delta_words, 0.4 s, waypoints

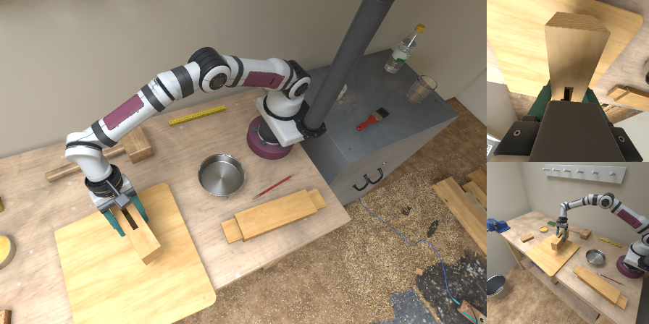R -180 709 228, 24 93 -28, 78 -1 63, 50. Camera 826, 11 85 51, 99 -13 0

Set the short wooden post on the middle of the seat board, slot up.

R left 4 down 26 near 72 cw 13 close 10
